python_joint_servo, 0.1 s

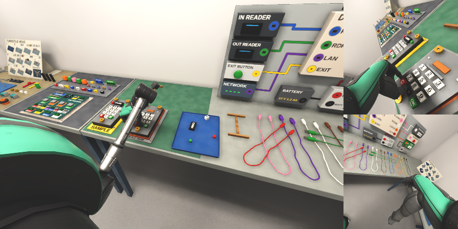R joints 118 106 -67 134 -89 103 -137, 289 -398 363, -1 1 -100, 94 -34 -1, 96, tips 15 -12 123, 21 106 124, 4 106 125, -13 107 122, -28 104 102. L joints 15 22 10 105 -21 -115 75, 412 473 51, 2 2 -100, 15 -99 -1, 9, tips 15 -30 124, 16 -64 125, 7 -45 63, -10 -43 56, -22 -42 51. Torso joints 321. Base. Camera 97 47 505, 64 43 -64, 54 -84 -3
right.servo_j([2.058, 1.854, -1.171, 2.334, -1.551, 1.798, -2.389])
right.gripper.move(0.096)
right.move_thumb(0.015, -0.012, 0.123)
right.move_index(0.021, 0.106, 0.124)
right.move_middle(0.004, 0.106, 0.125)
right.move_ring(-0.013, 0.107, 0.122)
right.move_little(-0.028, 0.104, 0.102)
left.servo_j([0.269, 0.378, 0.173, 1.834, -0.365, -2.007, 1.308])
left.gripper.move(0.009)
left.move_thumb(0.015, -0.030, 0.124)
left.move_index(0.016, -0.064, 0.125)
left.move_middle(0.007, -0.045, 0.063)
left.move_ring(-0.010, -0.043, 0.056)
left.move_little(-0.022, -0.042, 0.051)
torso.move(0.321)
base.move(0.000, 0.000, 0.000)

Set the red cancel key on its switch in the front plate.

right.servo_j([2.057, 1.856, -1.174, 2.335, -1.553, 1.795, -2.389])
left.servo_j([0.289, 0.341, 0.198, 1.835, -0.416, -2.005, 1.260])
left.gripper.move(0.005)
left.move_thumb(0.015, -0.034, 0.123)
left.move_index(0.016, -0.059, 0.124)
left.move_middle(0.006, -0.044, 0.073)
left.move_ring(-0.010, -0.040, 0.066)
left.move_little(-0.021, -0.039, 0.059)
